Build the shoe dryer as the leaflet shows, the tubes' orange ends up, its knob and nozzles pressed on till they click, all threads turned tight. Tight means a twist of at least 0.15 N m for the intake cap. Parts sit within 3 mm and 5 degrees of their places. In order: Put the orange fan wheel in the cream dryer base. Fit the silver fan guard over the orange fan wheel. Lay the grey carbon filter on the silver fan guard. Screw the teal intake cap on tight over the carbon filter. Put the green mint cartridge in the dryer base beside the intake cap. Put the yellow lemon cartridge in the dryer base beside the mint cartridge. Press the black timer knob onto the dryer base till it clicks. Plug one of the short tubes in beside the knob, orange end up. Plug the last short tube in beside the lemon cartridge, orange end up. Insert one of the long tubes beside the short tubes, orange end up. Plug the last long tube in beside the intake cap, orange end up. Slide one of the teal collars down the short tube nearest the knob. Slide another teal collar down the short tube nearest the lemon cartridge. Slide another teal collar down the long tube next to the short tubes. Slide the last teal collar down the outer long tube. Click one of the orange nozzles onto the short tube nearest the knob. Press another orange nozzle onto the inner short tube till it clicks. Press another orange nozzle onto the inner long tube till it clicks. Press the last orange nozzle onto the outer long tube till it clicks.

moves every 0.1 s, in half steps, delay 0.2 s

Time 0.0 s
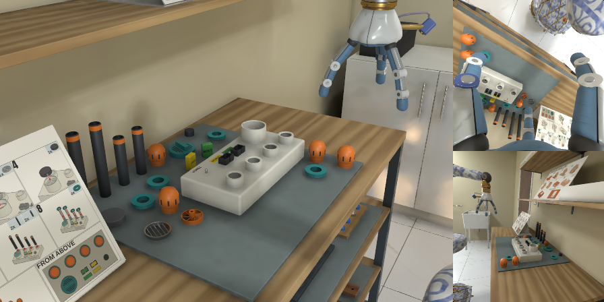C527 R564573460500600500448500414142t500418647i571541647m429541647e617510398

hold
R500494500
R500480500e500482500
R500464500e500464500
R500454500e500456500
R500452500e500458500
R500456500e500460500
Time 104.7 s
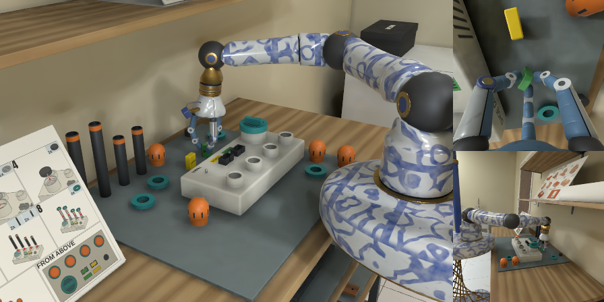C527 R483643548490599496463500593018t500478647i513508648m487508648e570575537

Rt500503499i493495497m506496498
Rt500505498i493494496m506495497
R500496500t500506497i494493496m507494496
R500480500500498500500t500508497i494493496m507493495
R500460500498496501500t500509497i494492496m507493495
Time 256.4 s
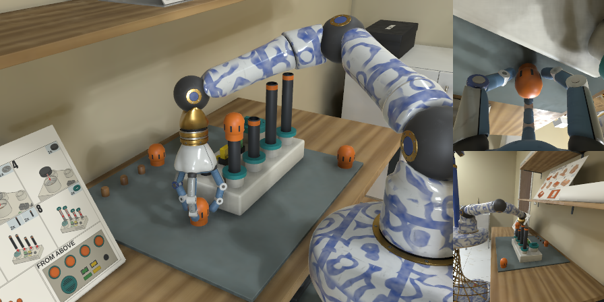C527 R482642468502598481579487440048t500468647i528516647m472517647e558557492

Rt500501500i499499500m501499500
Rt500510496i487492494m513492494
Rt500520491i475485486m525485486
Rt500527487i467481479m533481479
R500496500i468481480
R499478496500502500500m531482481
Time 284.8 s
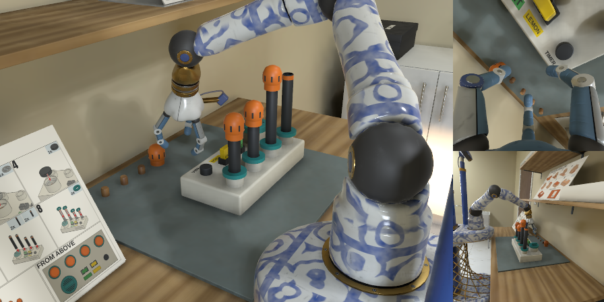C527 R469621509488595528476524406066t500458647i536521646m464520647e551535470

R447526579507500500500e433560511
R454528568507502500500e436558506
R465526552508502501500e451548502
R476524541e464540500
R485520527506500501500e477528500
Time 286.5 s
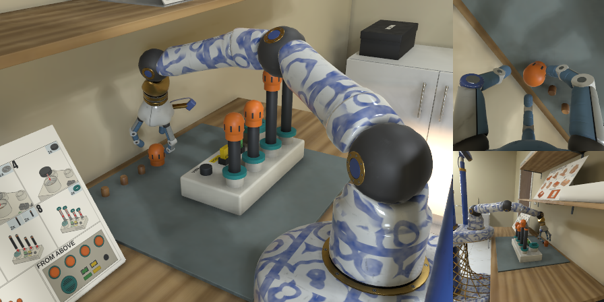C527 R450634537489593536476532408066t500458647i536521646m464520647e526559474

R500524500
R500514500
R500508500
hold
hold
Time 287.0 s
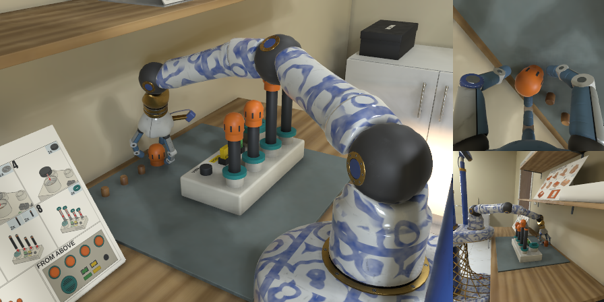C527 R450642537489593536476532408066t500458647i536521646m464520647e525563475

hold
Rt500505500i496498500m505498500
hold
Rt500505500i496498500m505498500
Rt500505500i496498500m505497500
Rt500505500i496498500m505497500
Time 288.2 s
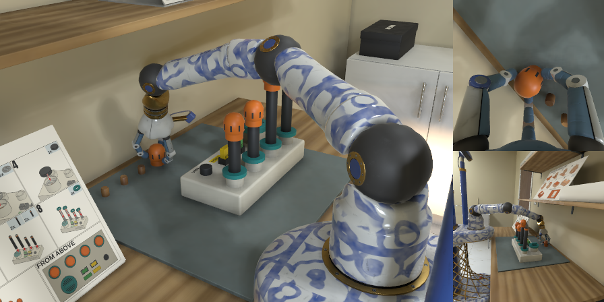C527 R450642537489593536476532409045t500470647i528516647m474515647e525563475

Rt500526488i471483483m531482481
R502494499t500527487i468482481m533481479
R502482496m532481480
R503474488
R506470472501498502500
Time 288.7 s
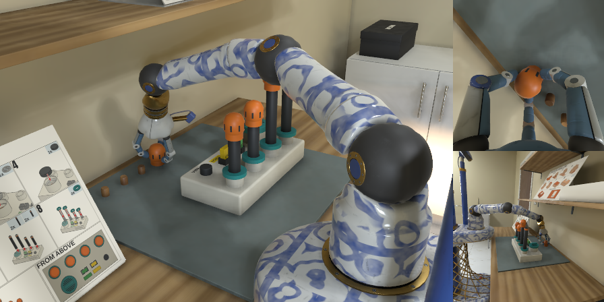C527 R450642537489593536476532409040t500472646i526515646m476514646e525563475

R511466451502498503500e537450499
R516462432e541440494
R518460418501500502500e542430485
R519456410501498504500e541428481
R521456403501498504500e538428474
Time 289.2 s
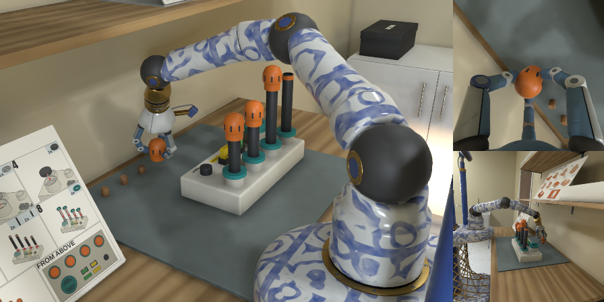C527 R452633526487592537476534409040t500473646i526515646m476515646e533551474

R521456400501498504500e533428467
R523454399500498503500e529430462
R526450396501498502500e529430455
R533444402501498502500e534432449
R541436413500498503500e546430442
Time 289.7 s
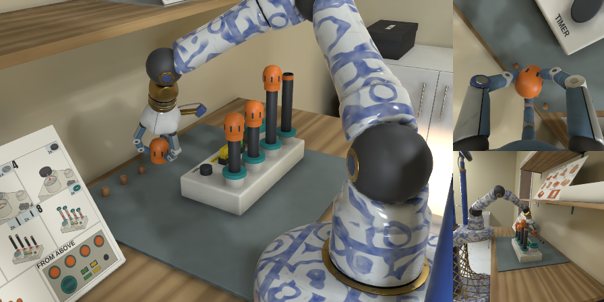C527 R458621500483590540476535410040t500473646i526515646m476515646e543530466

R549430432500498503500e558434438
R557426459e566446439
R560426489e572460447
R563426512497498500500e578476460
R565426536496498498500e580494476
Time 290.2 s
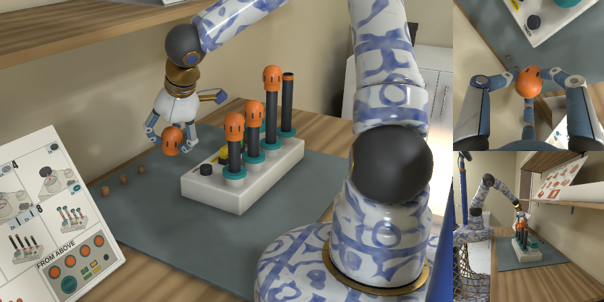C527 R471603480479589542477537410040t500473645i526515646m476515646e557511449

R566428556t500524489i468483481e575510490
R563432568498498497500
R563434575498498497500
R565436581498500497500
R565442584498500497500
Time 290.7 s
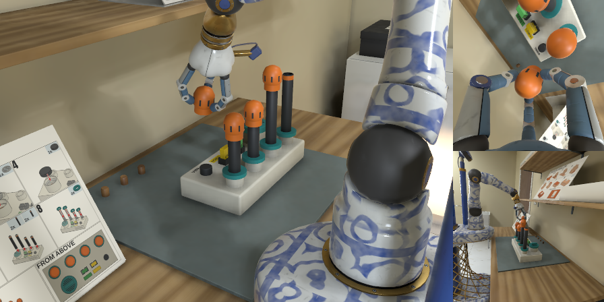C527 R488584490480590539479535409040t500473646i526515646m476515646e577510443

R565446584499498496500
R568448584499498496500
R572454583499498496500e516526523
R576462585499498496500
R577476580499496496500
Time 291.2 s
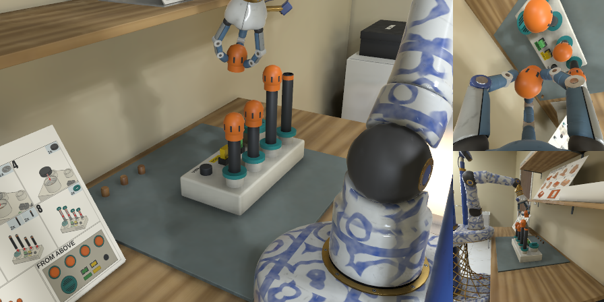C527 R506568513482592536482533407040t500473646i526515646m476514646e586516446

R571494566500496497500
R568514556500496497500
R568536546502494496500
R558550536502492496500e535534509
R542550525502494499500e530534510
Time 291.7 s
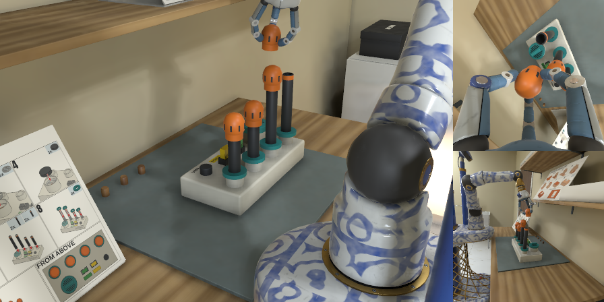C527 R527564533483593534487532406040t500473646i526515646m476514646e590524452

R525540516502496499500e522524506
R512528506
R504516499
R500506500
hold
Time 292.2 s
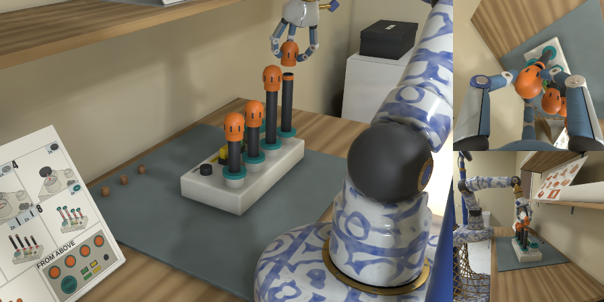C527 R537576539483593534492533406040t500473646i526515646m476514646e597531454

hold
hold
Ri467483480
hold
hold
R500502500497500500500t500530484i461479472m538477472
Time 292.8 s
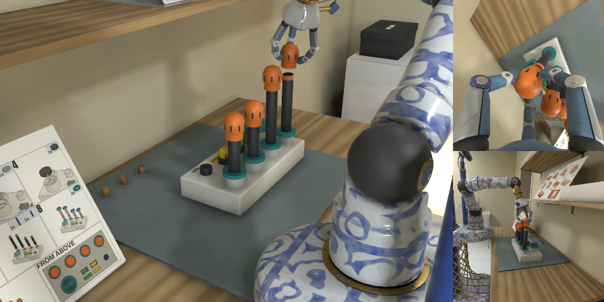C527 R537577539483593534492533406040t500473646i525516646m476514646e597531454

R498506501492500499500t500532483i460478470m540476470
R497510502489500499500
R498510501492500499500i460477470m541476469
R501510502
R500510500
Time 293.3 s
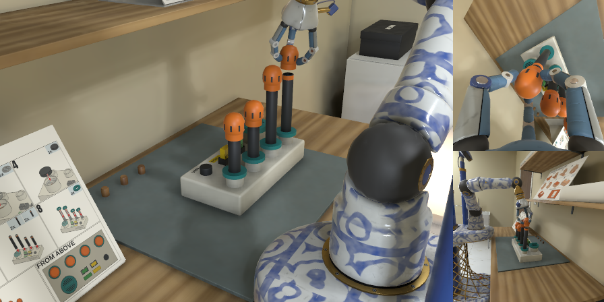C527 R537578539484594529492528404040t500473645i525516645m476514646e595532457

R499510498
R500510500
R500510500
R500510500
R500510500
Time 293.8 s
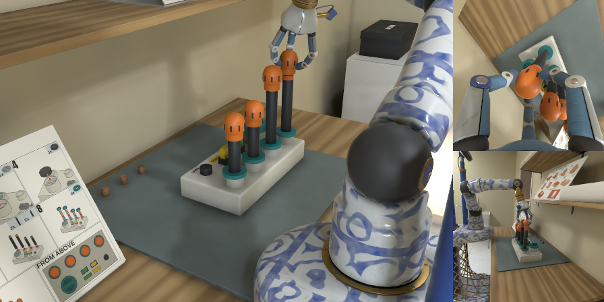C527 R537581539484595528492527404040t500473645i525516645m476514646e595533457

R500512500
R500512500
R500514500499500498500
R501516502
R500518500
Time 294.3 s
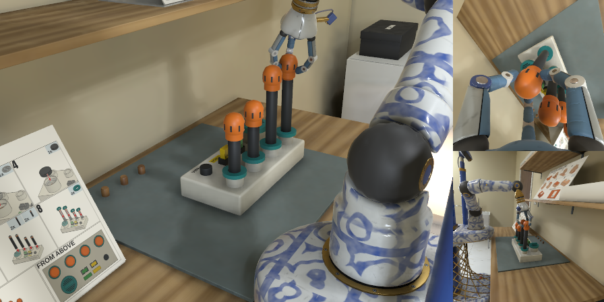C527 R537583539484595528492527404040t500473645i525515645m476514646e596534457

R500522500
R501524502m542478470
R500524503t500533481i462477472m541478469
R498524501
R500526503
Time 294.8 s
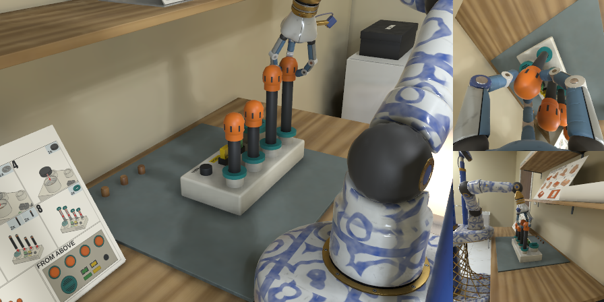C527 R537585539484595528492527404039t500473645i524515645m475513646e596534458

hold
Ri463479475m541479471
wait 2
R500516503t500519493i479488491m523488489
R500508503t500500499i499500500m501500500
R498502504t500499500i501500500m500500501
R500496503t500499500i501501500m500501500
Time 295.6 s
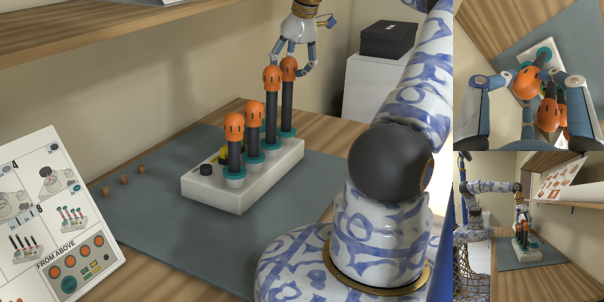C527 R537586539484595528492527404040t500471646i524513644m475511645e596534457

R501478502t500499500i501501500m499501500
R500456500t500499500i501501500e492492499
R498426501t500491500i508505501m491506500e482484499
R500408503i509506501m491507500
R498408501i507504502m493506501
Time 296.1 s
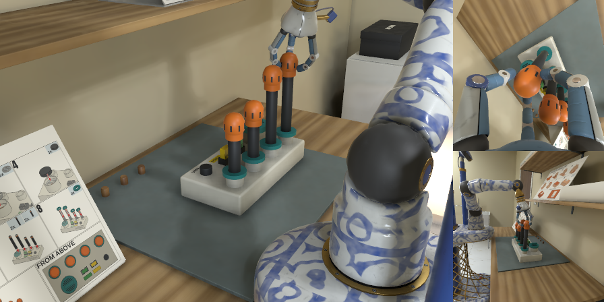C527 R537581539484595527492526404046t500468646i527515644m473513646e595533457

R498420501
R501444502t500499501m499502501
R501466502i501500500m500501500
R500484500
hold
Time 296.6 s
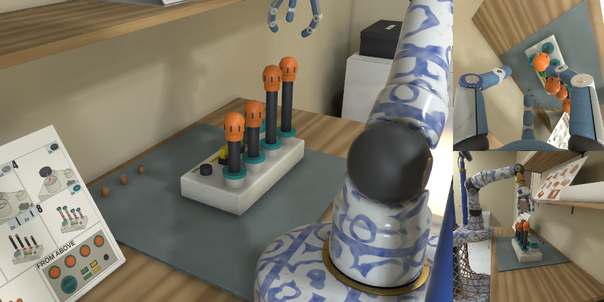C527 R537558540484595527493526404066t500459646i535520647m464520647e587527457

Ri500501500
hold
hold
hold
hold
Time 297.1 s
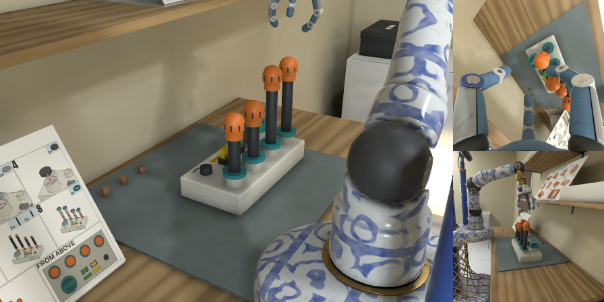C527 R537556540484595527493526404066t500459647i536521646m464520647e585526457

hold
hold
hold
hold
hold
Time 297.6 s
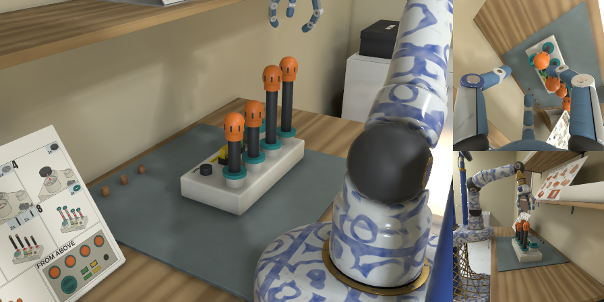C527 R537556540484595527492526404066t500459647i535521646m464520647e585526457

hold
hold
hold
hold
hold
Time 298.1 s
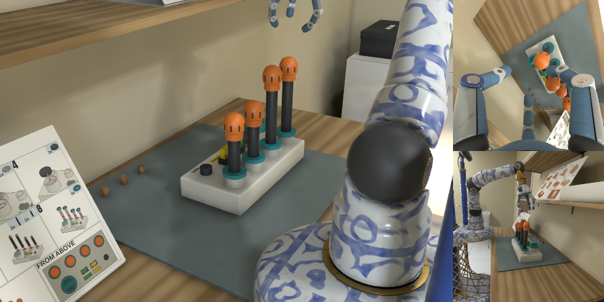C527 R537556540484595527492526404066t500459647i535521646m464520647e585526457

done
